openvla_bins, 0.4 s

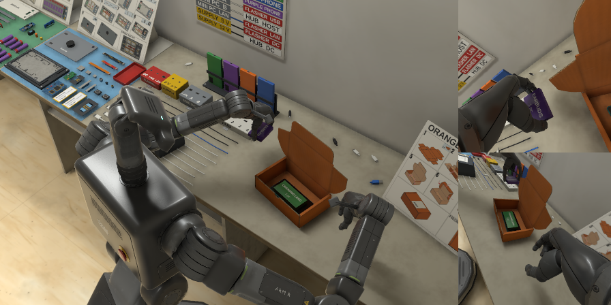R 325 193 1673, -21 65 73, 11 -73 67, 22, tips 15 21 124, 15 72 125, 6 44 74, -10 40 66, -21 39 60. L 111 -77 1968, 5 67 74, -60 62 -52, 69, tips 15 -4 124, 24 -88 126, 6 -88 125, -10 -42 56, -22 -42 51. Base. Camera 2299, -3 -68 -73

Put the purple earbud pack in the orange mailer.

128 128 128 128 128 128 57 128 128 128 128 128 128 128 128 128 128 128 128 128 128 128 117 132 121 129 142 144 143 128 128 128 128 128 128 128 128 128 128 128 128 128 128 128 128 128 128
